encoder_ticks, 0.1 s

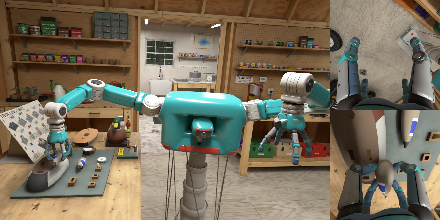R joints 55 105 -67 87 -73 77 117, 369 -631 124, 1 0 -100, 53 85 1, 46, tips 0 -29 122, 30 0 122, 0 30 122, -29 0 122. L joints 99 57 -66 81 -76 106 -42, 509 249 301, 1 0 -100, 0 -100 0, 126, tips 0 73 123, 73 0 123, 0 -73 123, -73 0 123. Torso joints 412. Base. Camera 1195 -60 569, -97 -12 -23, -13 99 4
2677,3240,1286,3034,1219,2919,3381,46,0,-29,122,30,0,122,0,30,122,-29,0,122,3177,2700,1293,2967,1185,3258,1568,126,0,73,123,73,0,123,0,-73,123,-73,0,123,412,0,0,2048

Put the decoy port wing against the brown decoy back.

2656,3231,1282,2910,1244,2932,3260,31,0,-9,113,0,0,108,0,0,108,1,0,107,3177,2700,1293,2967,1185,3258,1568,126,0,73,123,73,0,123,0,-73,123,-73,0,123,412,0,0,2048
